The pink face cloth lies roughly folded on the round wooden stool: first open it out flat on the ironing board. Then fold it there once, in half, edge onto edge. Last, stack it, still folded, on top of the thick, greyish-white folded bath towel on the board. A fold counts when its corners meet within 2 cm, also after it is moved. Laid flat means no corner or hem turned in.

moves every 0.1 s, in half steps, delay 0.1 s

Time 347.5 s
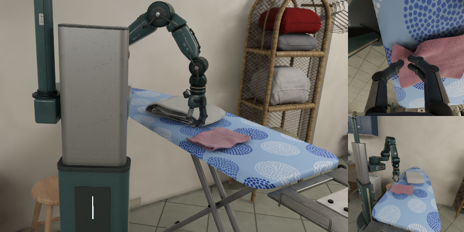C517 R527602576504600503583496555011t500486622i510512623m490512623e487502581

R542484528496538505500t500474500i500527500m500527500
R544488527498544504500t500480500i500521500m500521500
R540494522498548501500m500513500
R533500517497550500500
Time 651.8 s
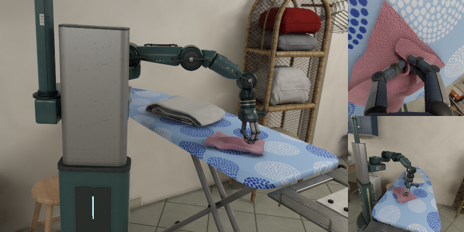C517 R578613569513596476546473415003t500491620i510509622m490509622e516539583

Rt500524484i500479489m500479489
Rt500523485i500480489m500481490
R498502497t500521487i500482491
Rt500518489i500488494m500484492
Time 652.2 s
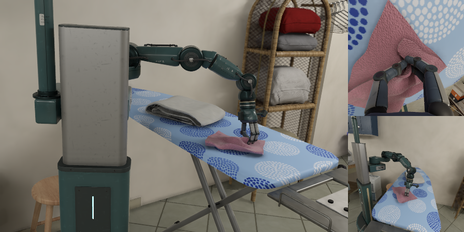C517 R578614569513596476546473415000t500495619i510503620m490505621e517540583

Rt500514492i500495498m500485494
Rt500513493i500496498m500487494
Rt500511494i500497499m500488495
Rt500509495i500498499m500490496
Rt500507497i500499500m500491497
Rt500506498i500500501m500493498
R497500500t500504498i500501501m500494498
R498496501507504502500t500503499i500501501m500495499
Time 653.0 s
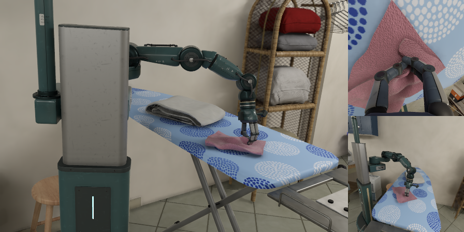C517 R578614569513596476546473415000t500496619i510500619m490506622e517540583

R498490501512508506500t500501500i500503501m500496499
R501484502515510506500t500500501i500503502m500497500
R502480506515512506500t500499501i500503502m500498500
R504482512512512506500i500503502
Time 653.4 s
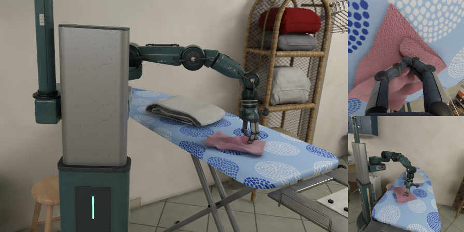C517 R579612569508598484541482411000t500495620i510502621m490506623e519538580

R506486518508512504500
R507490520504512502500t500499501
R507492520503512500500m500498499
R509492521503512500500
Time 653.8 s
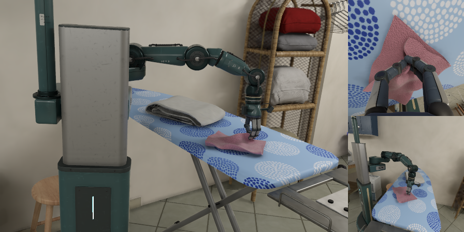C517 R580609573504599488533488406000t500494621i510503622m490507624e522539580

R507492520503510500500
R504494512503506500500
hold
Ri500502501
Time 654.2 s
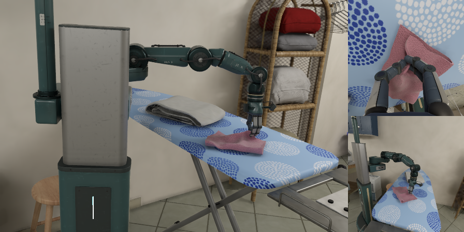C517 R582608577503599490527490404000t500493622i510503622m490507624e524539580

hold
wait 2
R500498503500506500500
R502496509500512500500
R503496510499514498500
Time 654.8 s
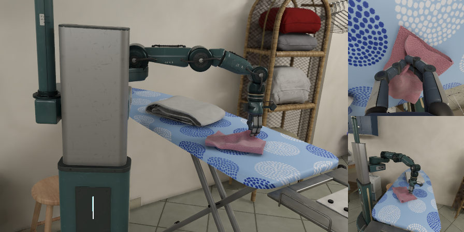C517 R582608577502599490524490403000t500493622i510504623m490507624e524540580

R503498510500514497500
R501496512500514497500
R501496512500514500500
R501496512500514500500
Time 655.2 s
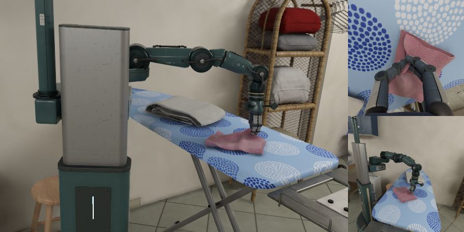C517 R583607580502599490512489401000t500493622i510504623m490507624e525541581

R503498510500512497500
hold
R498498501500502500500
hold
